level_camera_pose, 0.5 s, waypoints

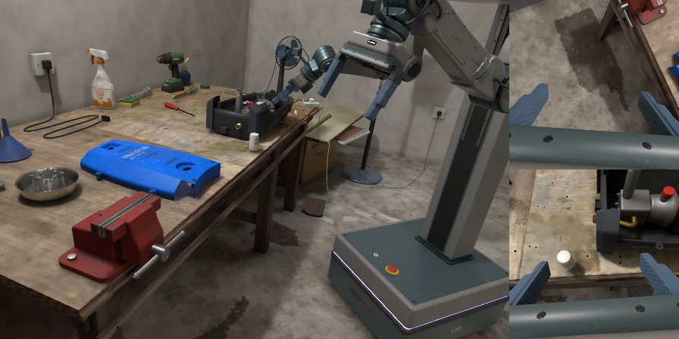R 121 299 1318, -63 73 28, 37 -3 93, 110. L 184 151 669, -41 90 -17, -58 -11 81, 110. Camera 1087, 3 41 91, 100 -8 0
R530575580437573528537497593110 L546538417459590483442489581110

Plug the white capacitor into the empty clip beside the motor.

R515606568430565529539500592110
